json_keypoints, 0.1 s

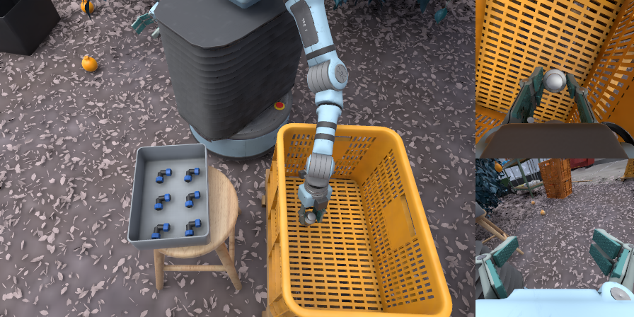R 214 -338 486, 95 13 -29, 6 -97 -23, 120. L 296 610 363, 11 21 -97, 90 -44 0, 41. Camera 700 677 1247, -38 -36 -85, -71 71 1
{"right": {"points": [99.8, -353.1, 521.3, 209.3, -269.7, 502.5, 217.9, -405.6, 470.2]}, "left": {"points": [282.8, 584.6, 480.0, 323.3, 596.6, 363.6, 268.8, 623.6, 363.3]}}

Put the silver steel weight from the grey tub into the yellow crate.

{"right": {"points": [99.8, -353.4, 520.9, 209.3, -270.0, 502.3, 217.8, -405.9, 469.8]}, "left": {"points": [281.2, 568.2, 443.7, 316.4, 584.1, 327.2, 269.9, 605.6, 327.4]}}
